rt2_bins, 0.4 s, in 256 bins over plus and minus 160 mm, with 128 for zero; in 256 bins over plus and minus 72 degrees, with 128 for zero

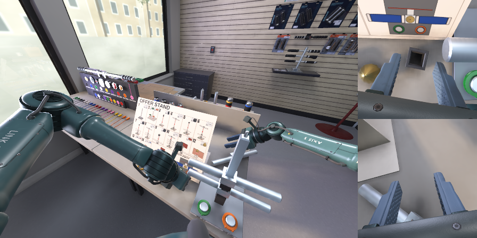R 589 -188 80, 29 68 -67, 92 -40 -1, 46. L 375 39 70, 38 -22 -90, -52 -85 -1, 46. Base. Head 7 34. Camera 117 11 524, 82 10 -56, 13 -99 0

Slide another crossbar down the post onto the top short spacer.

0 128 128 128 128 128 128 149 133 124 96 127 128 127 149 128 128 128 128 128
